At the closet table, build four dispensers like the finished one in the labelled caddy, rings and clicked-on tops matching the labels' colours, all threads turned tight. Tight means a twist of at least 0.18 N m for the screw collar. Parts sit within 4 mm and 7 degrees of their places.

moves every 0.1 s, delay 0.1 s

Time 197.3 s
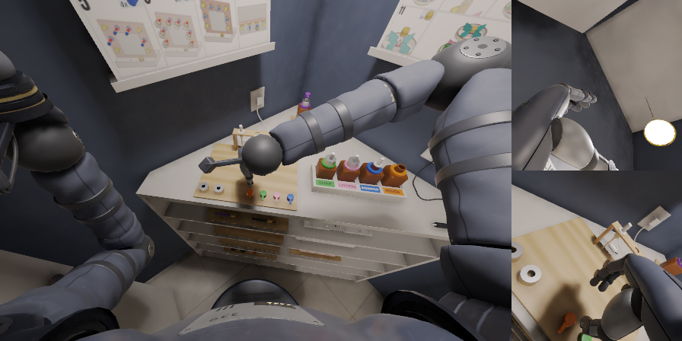C552 R488607330500600501478499598044t515517624i524576625m506576625r490540566l479539559e568530318 L442489302562430535567571523096t515512623i521394624m504394625r487393622l472396602e422617278

R450518496499494500500
R459517497499495501500
R473514498500496501500
R487510499
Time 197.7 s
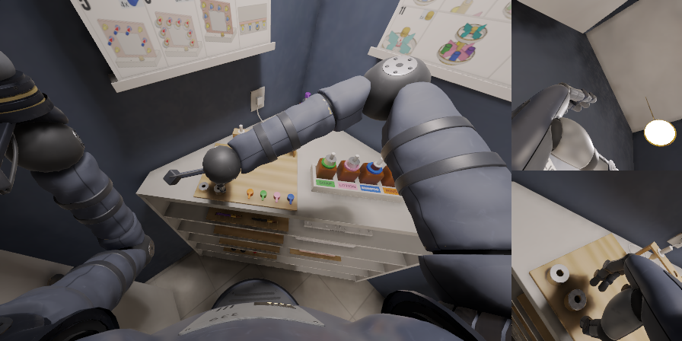C552 R470614328500600500471500596044t515517624i524576625m506576625r490540566l479539559e552536320 L442489302562430535567571523096t515512623i521394624m504394625r487393622l472396602e423617278

hold
R500501500
hold
hold
R501506501t500505500i500495500m500496500
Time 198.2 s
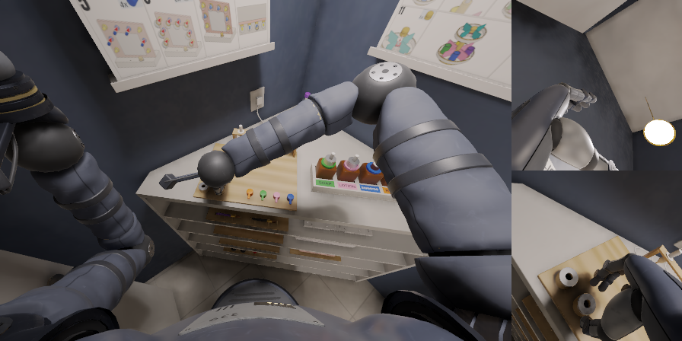C552 R469615328500600500470500595044t515517624i524576625m506576625r490540566l479539559e551537320 L442489302562430535567571523096t515512623i521394624m504394625r487393622l472396602e422617278

R502512501499500500500
R502514500i500495500m500496500
R501513500t500503500i500495500m500496500
R500509499t500503500i500495500m500496500
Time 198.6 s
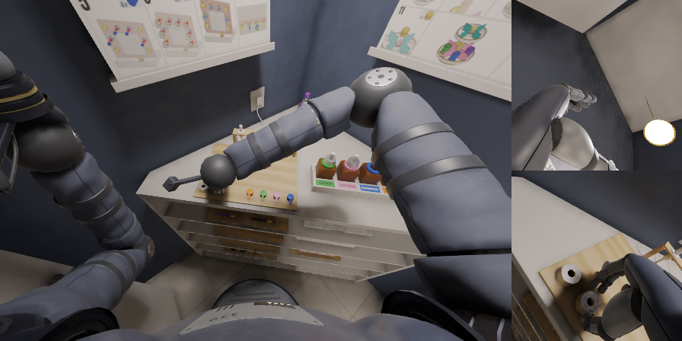C552 R470620329500600499470500596034t515522624i524571625m506572625r490540566l479539559e550541320 L442489302562430535567571523096t515512623i521394624m504394625r487393622l472396602e422617278

Rt500503500i500495500m500496500
Rt500500501m500496500
Rt500498500i499500499m500496500
Ri499500500m500496500
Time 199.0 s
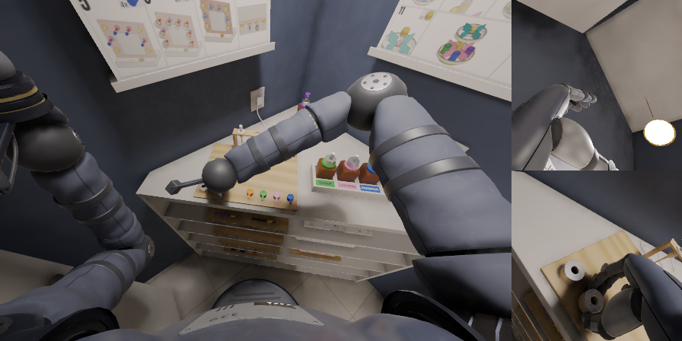C552 R470621328500600499470500596029t515522625i524567626m506567625r490540566l479539559e550541321 L442489302562430535567571523096t515512623i521394624m504394625r487393622l472396602e422617278

Rm500495500
Rt500506500i500498500m500500499
Rt501511498i500496499m500499499r500500497l500500498
hold
